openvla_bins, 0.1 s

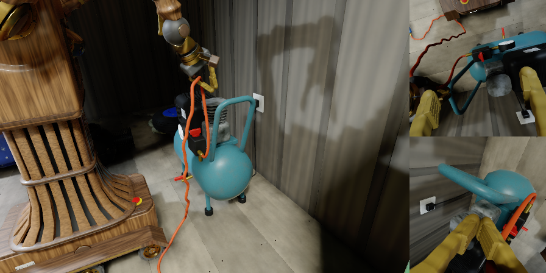R 22 -160 773, 46 55 70, -73 68 -6, 0. L -122 -340 778, 8 90 42, -40 -36 84, 100. Camera 798, -8 -90 -42

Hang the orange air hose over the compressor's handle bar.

128 128 128 128 128 128 0 128 128 128 128 128 128 255
